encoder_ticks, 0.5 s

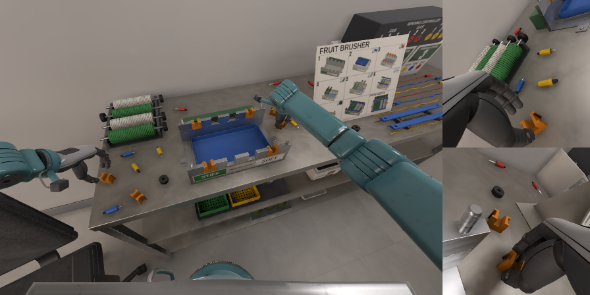R joints 65 18 -55 60 16 -83 76, 658 -247 867, 0 0 -100, 72 -69 0, 16, tips 15 31 124, 20 63 125, 4 62 125. L joints 98 91 -115 127 48 -41 45, 406 369 907, 0 0 -100, -99 16 0, 36, tips 15 -21 124, 21 -72 125, 4 -72 125. Torso joints 311. Base. Head 0 52. Camera 142 0 1360, 62 0 -78, 0 -100 0
2785,2252,1424,2727,2234,1102,2913,16,15,31,124,20,63,125,4,62,125,3160,3085,745,3497,2595,1577,2565,36,15,-21,124,21,-72,125,4,-72,125,311,0,0,2048,2047,2635

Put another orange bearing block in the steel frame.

2800,2309,1453,2921,2275,981,2859,1,17,49,119,20,51,122,4,56,123,3160,3085,745,3498,2595,1577,2565,36,15,-21,124,21,-72,125,5,-72,125,311,0,0,2048,2047,2635
